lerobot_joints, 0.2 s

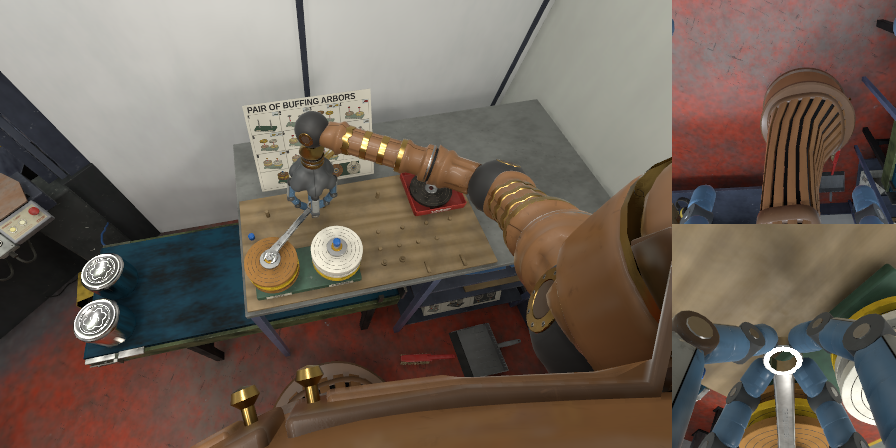R joints 41 51 -91 93 -123 90 60, 637 -110 156, -6 7 -100, -99 14 7, 23, tips 0 -21 177, 20 -1 177, 2 22 177, -23 -1 178. L joints 43 72 94 128 107 98 -136, -32 668 359, 0 0 -100, 82 58 0, 195, tips 0 110 179, 110 0 179, 0 -110 179, -110 0 179. Torso joints 641. Base. Head -17 60. Camera 101 -16 988, 47 -15 -87, -29 -96 0
{"right_j1.pos": 41.2, "right_j2.pos": 51.4, "right_j3.pos": -91.2, "right_j4.pos": 93.1, "right_j5.pos": -123.2, "right_j6.pos": 89.6, "right_j7.pos": 60.3, "right_grip.pos": 12, "right_thumb_x.pos": 0.0, "right_thumb_y.pos": -20.6, "right_thumb_z.pos": 176.7, "right_index_x.pos": 19.7, "right_index_y.pos": -1.2, "right_index_z.pos": 177.0, "right_middle_x.pos": 1.7, "right_middle_y.pos": 22.4, "right_middle_z.pos": 177.4, "right_ring_x.pos": -23.5, "right_ring_y.pos": -1.4, "right_ring_z.pos": 178.0, "left_j1.pos": 43.2, "left_j2.pos": 72.0, "left_j3.pos": 94.1, "left_j4.pos": 128.2, "left_j5.pos": 106.8, "left_j6.pos": 98.0, "left_j7.pos": -135.7, "left_grip.pos": 100, "left_thumb_x.pos": 0.0, "left_thumb_y.pos": 109.8, "left_thumb_z.pos": 178.8, "left_index_x.pos": 109.9, "left_index_y.pos": 0.0, "left_index_z.pos": 178.8, "left_middle_x.pos": 0.0, "left_middle_y.pos": -109.8, "left_middle_z.pos": 178.8, "left_ring_x.pos": -109.8, "left_ring_y.pos": 0.0, "left_ring_z.pos": 178.8, "t1.pos": 641.2, "forward.pos": 0.0, "left.pos": 0.0, "turn_left.pos": 0.0, "pan.pos": -17.1, "tilt.pos": 60.2}

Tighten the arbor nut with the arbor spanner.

{"right_j1.pos": 44.0, "right_j2.pos": 50.0, "right_j3.pos": -92.0, "right_j4.pos": 95.8, "right_j5.pos": -124.3, "right_j6.pos": 91.2, "right_j7.pos": 64.7, "right_grip.pos": 4, "right_thumb_x.pos": -1.0, "right_thumb_y.pos": -11.4, "right_thumb_z.pos": 172.3, "right_index_x.pos": 7.8, "right_index_y.pos": 4.0, "right_index_z.pos": 171.0, "right_middle_x.pos": -10.3, "right_middle_y.pos": -8.3, "right_middle_z.pos": 155.5, "right_ring_x.pos": 11.7, "right_ring_y.pos": 7.8, "right_ring_z.pos": 152.9, "left_j1.pos": 43.1, "left_j2.pos": 71.9, "left_j3.pos": 94.2, "left_j4.pos": 128.1, "left_j5.pos": 106.9, "left_j6.pos": 98.0, "left_j7.pos": -135.6, "left_grip.pos": 100, "left_thumb_x.pos": 0.0, "left_thumb_y.pos": 109.8, "left_thumb_z.pos": 178.8, "left_index_x.pos": 109.9, "left_index_y.pos": 0.0, "left_index_z.pos": 178.8, "left_middle_x.pos": 0.0, "left_middle_y.pos": -109.9, "left_middle_z.pos": 178.8, "left_ring_x.pos": -109.9, "left_ring_y.pos": 0.0, "left_ring_z.pos": 178.8, "t1.pos": 641.7, "forward.pos": 0.0, "left.pos": -0.1, "turn_left.pos": 0.0, "pan.pos": -17.1, "tilt.pos": 60.2}
